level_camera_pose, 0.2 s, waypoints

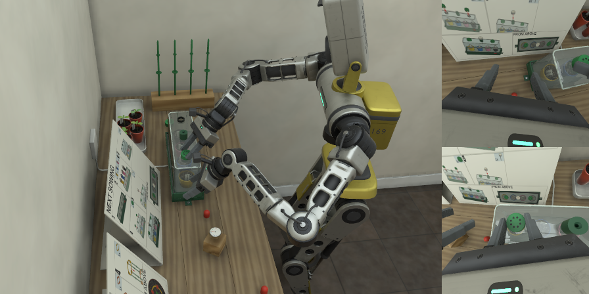R -61 1055 1182, -60 75 -28, -41 1 91, 38. L -40 1074 1032, -63 77 14, 21 0 98, 68. Base. Camera 1231, 4 65 76, 100 -5 0
R485764545440575472459501591038 L490768508437577514521500598068 B500500500

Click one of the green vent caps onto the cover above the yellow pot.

R485764545439575472459500591028
